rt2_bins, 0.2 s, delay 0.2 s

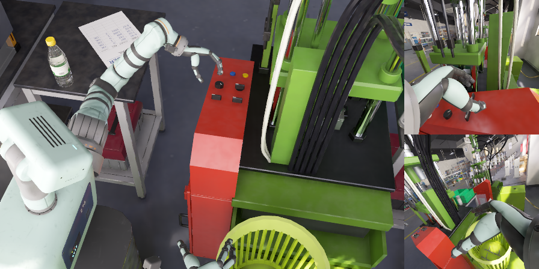R 424 -44 1241, -18 86 -47, 98 18 -4, 81, tips 13 -10 103, 18 89 104, 3 90 105. L 338 549 1109, 46 -51 -73, -81 -57 -12, 49, tips 13 -10 105, 18 -71 106, 4 -72 105. Camera 470 -361 2054, -10 58 -81, 98 17 0

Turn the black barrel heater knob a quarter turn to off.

0 128 128 128 128 128 128 0 128 128 128 128 128 128 128 128 128 150 140 109 150 145 94 114 127 143 130 128 119 129 128 125 129
